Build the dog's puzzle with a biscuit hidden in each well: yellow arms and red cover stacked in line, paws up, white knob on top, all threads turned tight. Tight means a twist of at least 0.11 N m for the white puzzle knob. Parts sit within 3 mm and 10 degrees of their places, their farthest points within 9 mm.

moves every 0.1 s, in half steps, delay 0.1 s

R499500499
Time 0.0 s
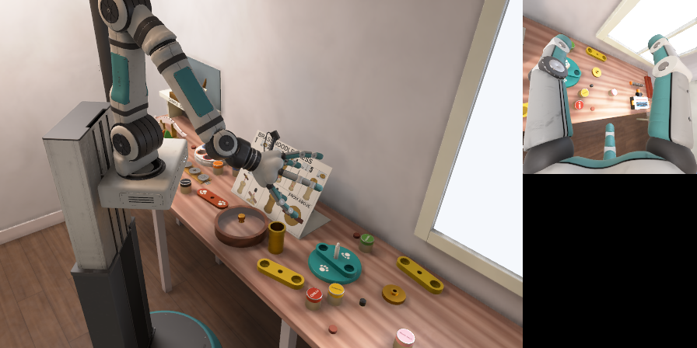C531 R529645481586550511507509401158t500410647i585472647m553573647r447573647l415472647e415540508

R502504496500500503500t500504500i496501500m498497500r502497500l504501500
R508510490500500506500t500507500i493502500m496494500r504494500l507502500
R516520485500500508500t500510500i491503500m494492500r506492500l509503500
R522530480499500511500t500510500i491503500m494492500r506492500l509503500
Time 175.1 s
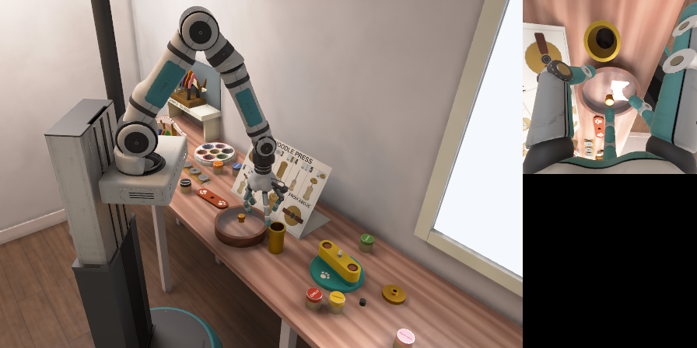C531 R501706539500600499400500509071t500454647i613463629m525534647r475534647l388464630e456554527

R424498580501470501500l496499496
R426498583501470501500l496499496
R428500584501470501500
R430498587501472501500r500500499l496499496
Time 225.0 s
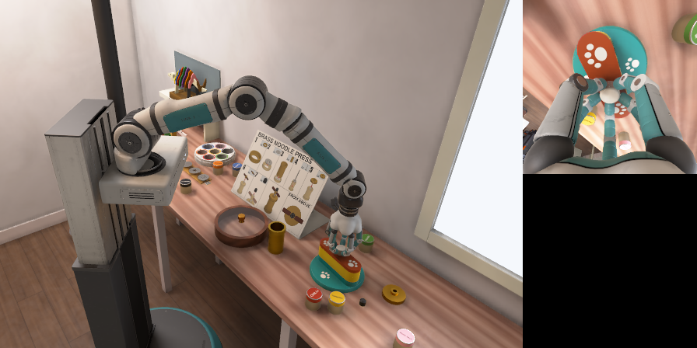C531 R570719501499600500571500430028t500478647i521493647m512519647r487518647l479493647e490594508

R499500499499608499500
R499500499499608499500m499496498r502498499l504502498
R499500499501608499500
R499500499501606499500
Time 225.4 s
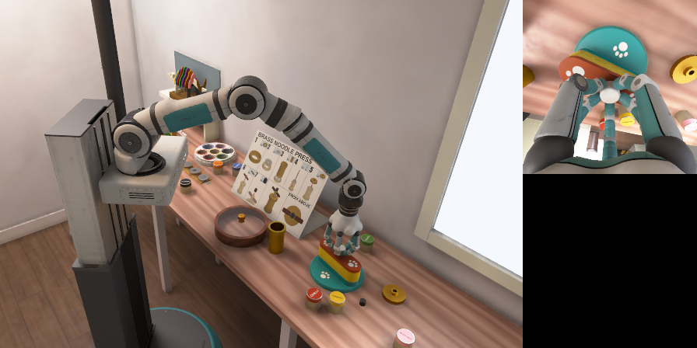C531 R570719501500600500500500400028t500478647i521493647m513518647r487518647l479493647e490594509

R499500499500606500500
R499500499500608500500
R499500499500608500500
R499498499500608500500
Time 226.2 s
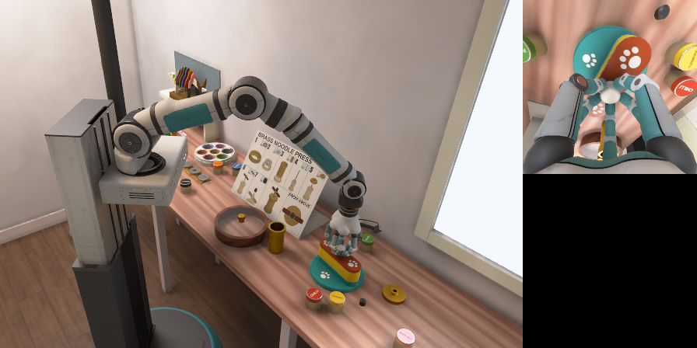C531 R570720501500600500401500484028t500478647i521493647m513518647r487518647l479494647e490594508

Rm497497498
hold
Rt500502499i498501499m498498499l502500499
Rt500501500i499500500m500499500r500499500l501500500
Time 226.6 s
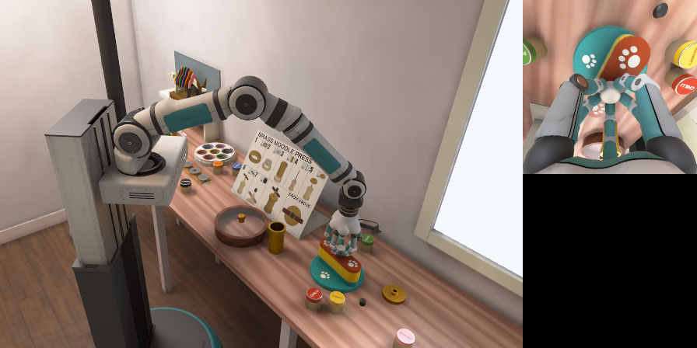C531 R571720501500600500401500485028t500479647i522494646m513519647r487519647l479493647e490594508

Rt500499500i500499500m501500500r500501500l499500500
Ri501499500m501500500r500501500
Rt500499500m501501500r500501500l499500500
Rt500498500i502500500m501501500r499501500l499499500
Rt500496500i504499500m503503500r497503500l496499500
Ri503499500
Rt500497500m501501500r499502500l497499500
hold
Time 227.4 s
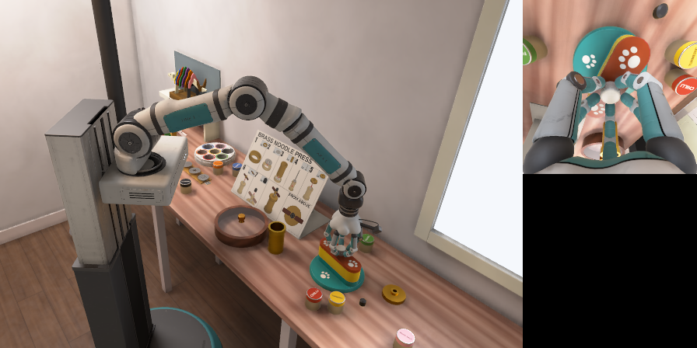C531 R571720501500600500401500485037t500474647i525492647m516522647r485522647l476493647e490594508

R497496500
R497488500r500499500
R497480500t500504500i497501500m498497500r501497500l503501500
R497478497t500507500i494502500m496495500r503494500l506502500
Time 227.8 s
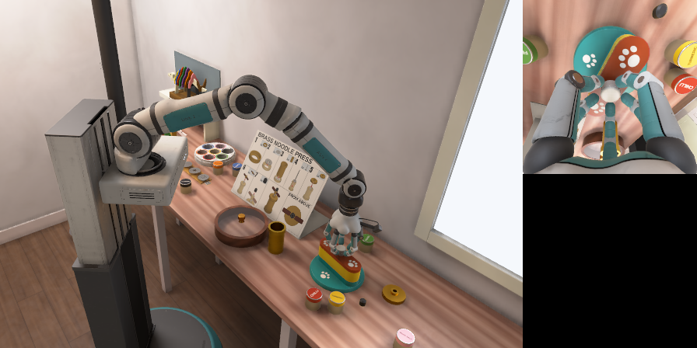C531 R571718501500600500401500485038t500473647i526492647m516522647r484522647l474492647e490594508

R497480497500488500500t500510500i491503500m494492500r505492500l509503500
R499488499500448500500t500506500i495501500m496495500r504495500l506501500
R499494499500410500500t500506499i494502499m496495499r504495499l506502499
R499498499500394500500i497501498m498497498r502497498
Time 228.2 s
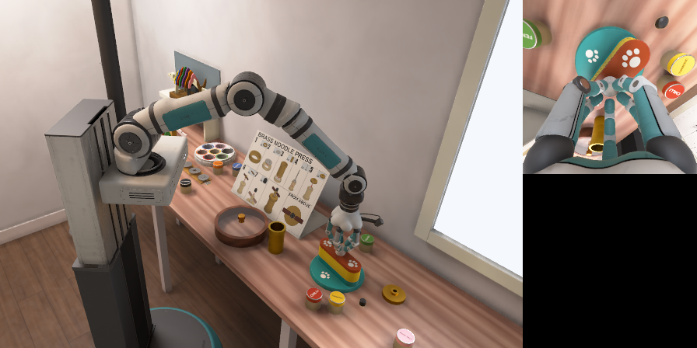C531 R570715501500600500412500452020t500483647i518494647m511515647r489515647l482494647e489592509

R499498499500392500500t500508496i490503495m494491495r506491495l510503495
R497498500500392500500t500501500i499500500m499498500r501498500l501500500
R497498500500392500500t500501499i499500500m499499499r501499499l502501499
R499498499500392500500t500505497i493502496m495494495r505494495l508503495
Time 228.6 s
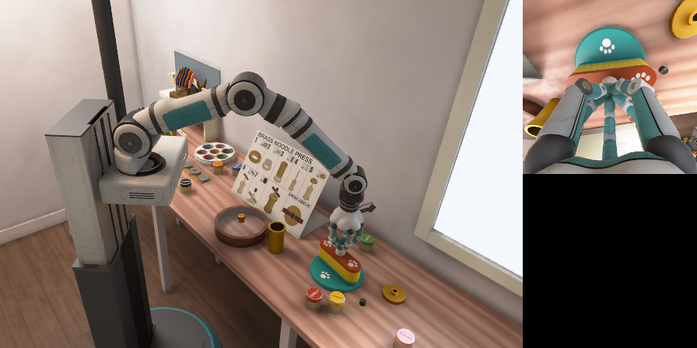C531 R570715501500600500473500404010t500487646i514495645m508510645r492511645l487496645e489591509

R499498499500392500500t500499501i501500501m501501501r499501501l499500501
R499498499500392500500t500499501i500500501m500500501r500500501l500500501
R497498497500392500500t500499501i501500501m500500501r500500501l500500501
R497498497500392500500t500498501i501500501m501502501r499502501l498499501
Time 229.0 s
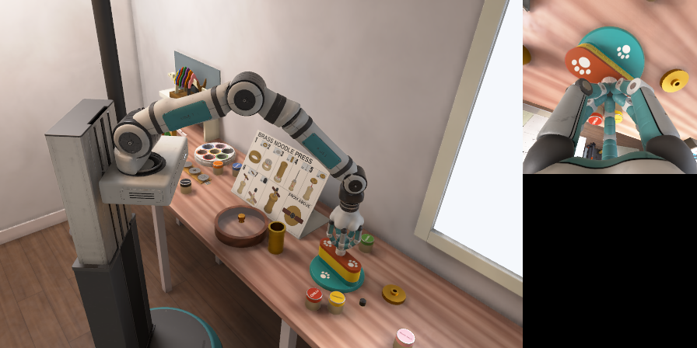C531 R571715501500600499549499413009t500487646i513496645m508510645r492510645l488496645e489591509

R497498500501392501500i501500501r499502501
R497498500501392501500
R499498499500392500500
R499498499500392500500
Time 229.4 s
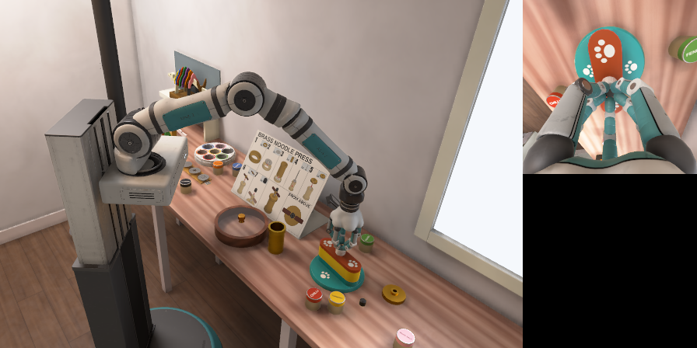C531 R571715501500600500597500474013t500485646i514495646m508512646r492512646l486495646e489592509

R497498500500392500500
R497498500500392500500
R499498499500404500500
R499502499500444500500
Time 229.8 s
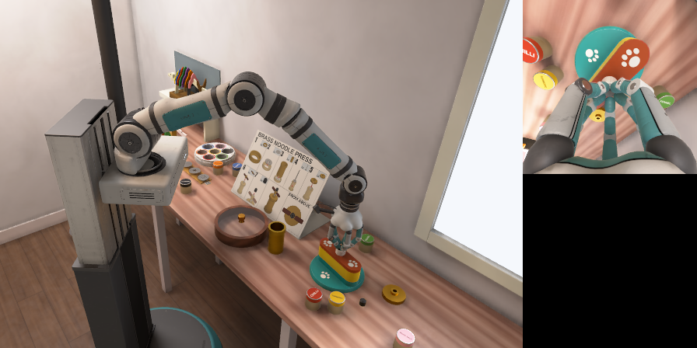C531 R571715501500600500591500541013t500485647i514495646m509512646r491512646l486495646e489592509

R496508498
R496512498
R497516497
R499520499i500500501m500500501l501500501
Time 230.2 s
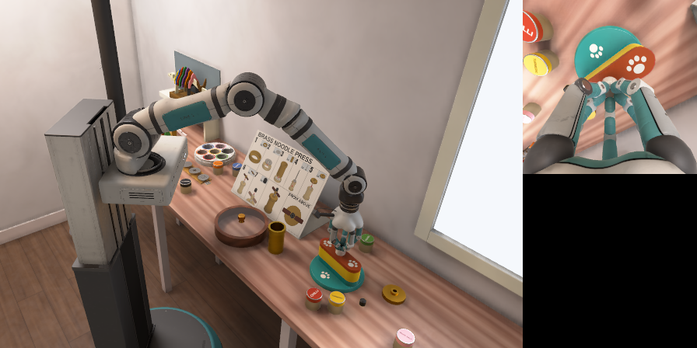C531 R571716501500600500584500555013t500485647i514495646m509512646r492512646l486495646e489592509

R499524499500514500500r500500501
R496524498500554500500
R496526498501590501500i499501501l500501501
R496526498501606501500m500502501
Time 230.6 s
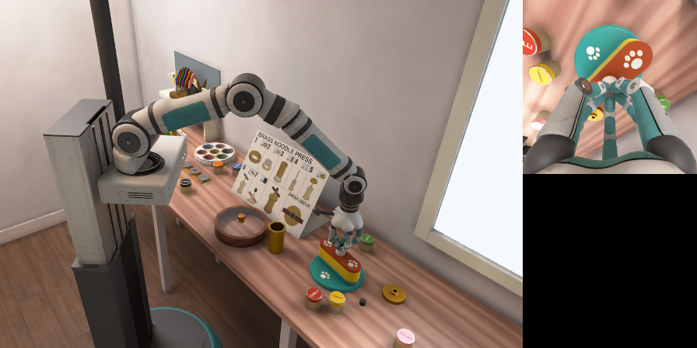C531 R571716501500600500595500533013t500485647i514495646m509511646r491512647l486495646e489593509

R496526498500610500500
R494526500500610500500
R494526500500610500500
R497526500501612501500i500502501
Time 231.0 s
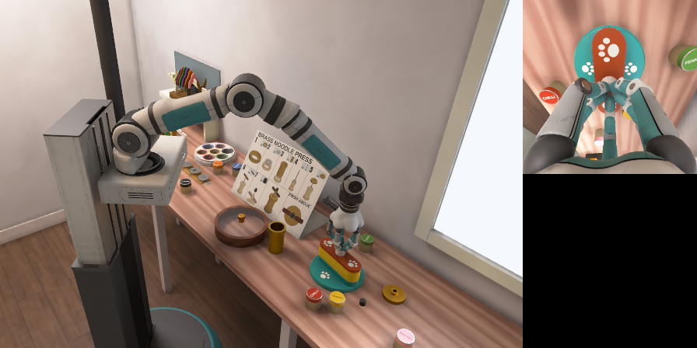C531 R571716501500600499585500448013t500485647i514495646m508512647r491512647l485495647e489593509

R497526500503612500500
R497526500501610499500m500502500
R497526500500610500500m500501500r500499499
R497526500500610500500m500499500
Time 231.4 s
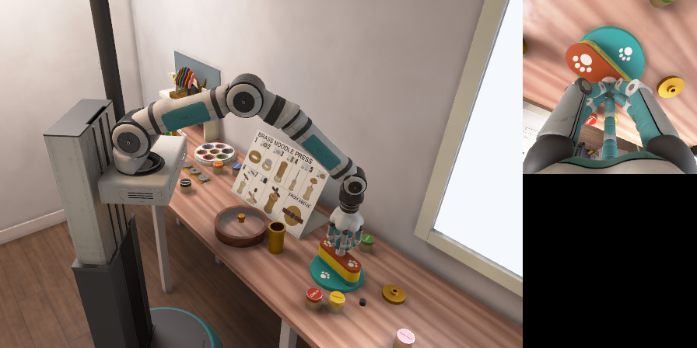C531 R571716501500600500532500405015t500485647i513496647m508513647r491513647l485496647e489593508

R497526500500612500500i501501501m500499500r501499499l502500500
R497526500500612500500r501498499
R497526500500610500500i502500501
R496526498500610500500m500499499r501496498l503498500
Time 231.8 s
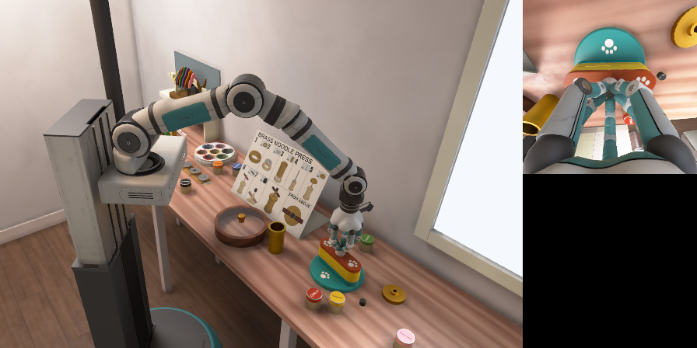C531 R571716501500600500455500411016t500485647i513496647m509513647r491514647l485497647e490593508

R496526498500610500500
R497526500500612500500i503500501m499499499r501495498l504497500
R497526500500598500500r501494498
R496526498500558500500m496498499r501493498
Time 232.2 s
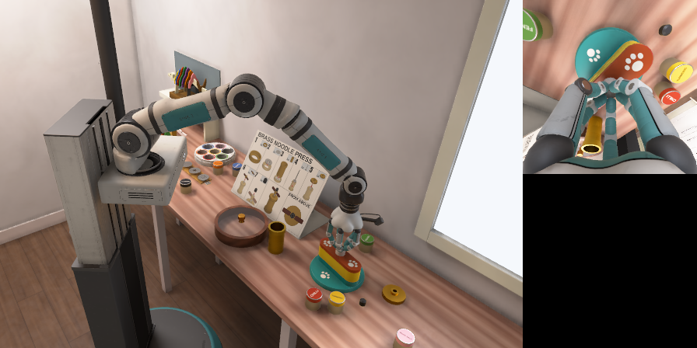C531 R571716501500600500405500469018t500485647i513493646m512513647r491516647l485500646e490593508

R496526498500522500500i503504501m495498498r501492497l503494501
Rm493497498r500492497l503493501
Rr500491497l502493501
R497522497i499502499m491497497
R497516497i498502499r501492497l502493501
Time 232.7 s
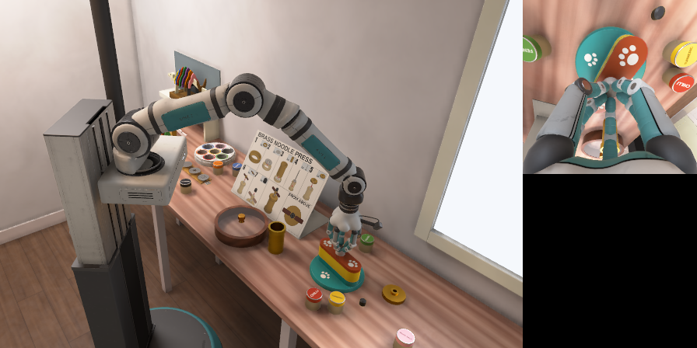C531 R571716501501600500401501484017t500485647i517496648m513513648r491514647l487498646e489593508

R499508499m490497497r501492497l502493502
R499500499i497502499m491497497l502493502
R500494497500490500500i496501498m492496496r502494497l501493501
R499496499500452500500r501501500
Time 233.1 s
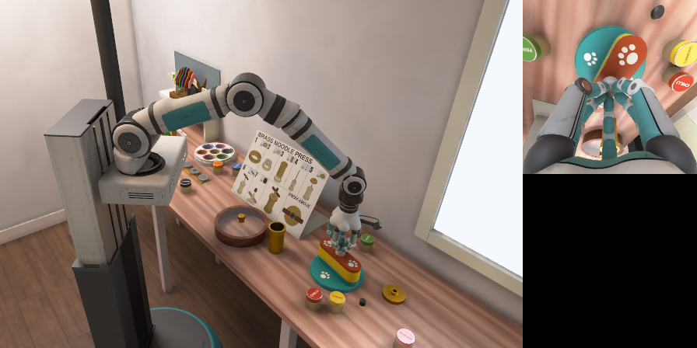C531 R570716501500600500401500483011t500485647i515497647m506512647r491507645l488493648e489592508

R496496498500416500500i499499500m502500500r500505502l499499500
R496496498499398499500m504501501l499502499
R499498499499396499500l499503499
R497498500500396500500i500499500m502501501l499504499
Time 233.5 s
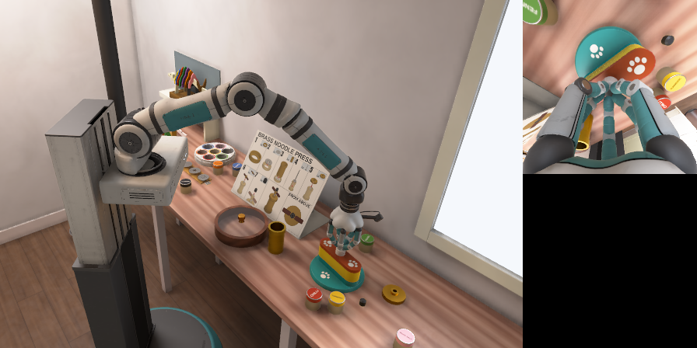C531 R571716501500600500422500437012t500484647i514496647m506511646r491510646l487492647e489592508

R497500500500408500500r500501500
R499504499500446500500
R499508499500482500500
R499512499
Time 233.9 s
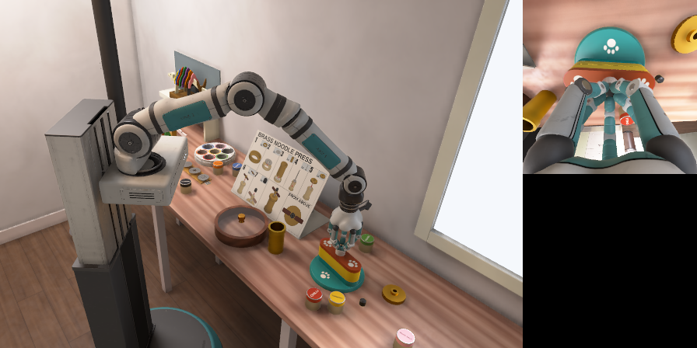C531 R571716501500600500472500404013t500485647i514495647m508512646r491512647l486496646e489592509

R499516499m501500500
R497522500i501500500
R497524500501514501500
R496526498501552501500m502500501r501501501l500500501
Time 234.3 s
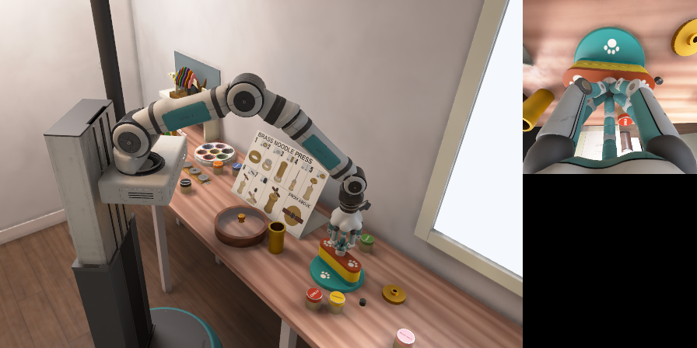C531 R571716501500600500473500404013t500485647i513495646m508512646r491511646l486496646e490593509

R496526498500588500500
R497526500500606500500
R497526500501610499500m499502501l501497501
R497526500501610499500i501501501m498503501r497498501
